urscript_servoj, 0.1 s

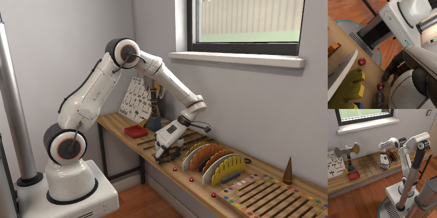R joints 0 34 99 -136 -103 21, 486 46 1, 0 26 -97, -100 -1 0, 15, tips 25 40 155, 25 91 157, 9 61 100, -14 57 86, -31 57 78. Torso joints 369. Base. Camera -50 -785 555, 51 81 -29, 84 -55 -4
servoj([-0.0026, 0.5947, 1.7243, -2.3806, -1.7894, 0.3751])
rq_move(228)
set_thumb([0.025, 0.040, 0.155])
set_index([0.025, 0.091, 0.157])
set_middle([0.009, 0.061, 0.100])
set_ring([-0.014, 0.057, 0.086])
set_little([-0.031, 0.057, 0.078])
set_torso([0.369])
set_base([0.000, 0.000, 0.0000])

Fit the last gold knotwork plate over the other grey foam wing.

rq_move(229)
set_thumb([0.025, 0.041, 0.155])
set_index([0.025, 0.092, 0.156])
set_middle([0.009, 0.062, 0.105])
set_ring([-0.014, 0.058, 0.092])
set_little([-0.030, 0.055, 0.081])
set_base([0.000, 0.000, 0.0003])
